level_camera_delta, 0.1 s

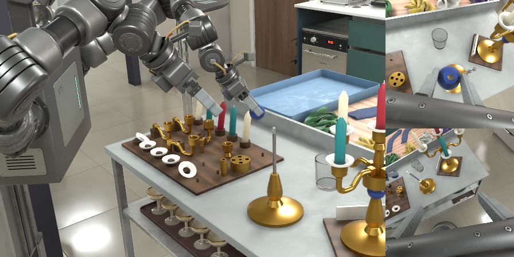R -3 363 1024, 56 78 28, 35 8 -93, 110. L 149 564 1472, 60 80 4, 5 0 -100, 43. Camera 889, -3 39 92, 100 7 0

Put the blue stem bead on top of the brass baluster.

R500500500 L528493459499505499496
